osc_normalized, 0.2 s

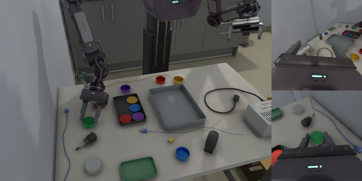R 438 -589 30, 66 -49 -57, -59 -80 0, 51. L 443 139 266, 69 -69 -22, -72 -62 -29, 110. Base. Camera 1104 -640 686, -73 29 -62, 37 93 -1

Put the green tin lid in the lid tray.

[0.000, -0.001, 0.002, 0.000, 0.000, 0.000, 0.14, 0.000, 0.000, 0.000, 0.000, 0.000, 0.000, -1.00, 0.000, 0.000, 0.000]
